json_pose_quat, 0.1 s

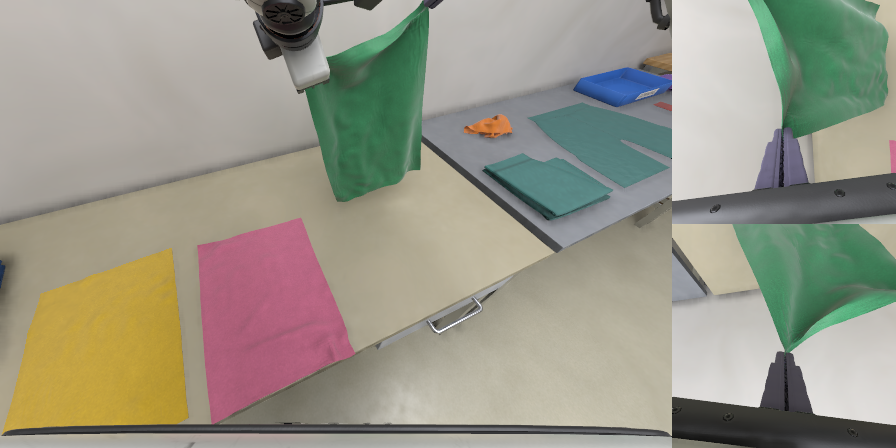R 753 -177 1289, 71 40 -58, -29 92 28, 1. L 643 59 1214, 84 6 -54, -49 -33 -81, 2. Base. Head 0 50. Camera 147 0 1367, 64 0 -77, 0 -100 0
{"right": {"position": [0.753, -0.177, 1.289], "rotation": [0.415, -0.072, 0.886, 0.192], "gripper": 0.001}, "left": {"position": [0.643, 0.059, 1.214], "rotation": [0.299, -0.723, 0.496, -0.378], "gripper": 0.002}, "base": [0.000, 0.000, 0.000], "head": [0.001, 0.874]}

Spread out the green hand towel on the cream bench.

{"right": {"position": [0.767, -0.176, 1.279], "rotation": [0.429, -0.062, 0.882, 0.185], "gripper": 0.000}, "left": {"position": [0.655, 0.066, 1.228], "rotation": [0.346, -0.732, 0.487, -0.328], "gripper": 0.000}}
